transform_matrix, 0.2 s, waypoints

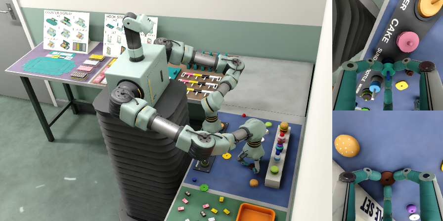R 555 -41 4, 0 0 -100, -50 87 0, 30, tips 0 -24 132, 20 11 133, -20 11 133. L 340 45 27, 0 0 -100, 50 86 0, 26, tips 0 22 132, 18 -9 132, -18 -9 131. Base. Camera 732 -1162 1262, -36 69 -62, 92 37 -11
right matrix: -0.867 -0.498 0.001 0.555 -0.498 0.867 0.001 -0.041 -0.002 0.000 -1.000 0.004; gripper: 0.030; thumb: 0.000 -0.024 0.132; index: 0.020 0.011 0.133; middle: -0.020 0.011 0.133
left matrix: -0.864 0.503 0.004 0.340 0.503 0.864 0.001 0.045 -0.003 0.003 -1.000 0.027; gripper: 0.026; thumb: 0.000 0.022 0.132; index: 0.018 -0.009 0.132; middle: -0.018 -0.009 0.131
base: 0.000 0.000 0.000

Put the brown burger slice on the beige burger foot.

right matrix: -0.867 -0.498 0.001 0.555 -0.498 0.867 0.000 -0.041 -0.001 0.000 -1.000 0.003; gripper: 0.016; thumb: 0.000 -0.018 0.129; index: 0.012 0.006 0.128; middle: -0.011 0.006 0.128
left matrix: -0.865 0.503 0.003 0.340 0.503 0.865 0.001 0.045 -0.003 0.002 -1.000 0.027; gripper: 0.012; thumb: 0.000 0.022 0.131; index: 0.016 -0.009 0.131; middle: -0.017 -0.008 0.131
